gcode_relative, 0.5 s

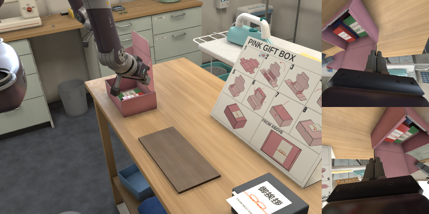R 521 -83 141, 61 40 -69, -55 83 0, 6. L 542 180 151, 46 -40 -79, 67 74 1, 6. Base. Camera 122 -992 596, 39 78 -50, 87 -48 -7

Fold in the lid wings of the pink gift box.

T1 G91 G1 X-12.2 Y25.0 Z-3.2 A1.4 B-2.3 C-28.0 S5.8
T2 G91 G1 X-15.1 Y-24.3 Z-3.3 A-2.1 B-1.5 C28.0 S4.0
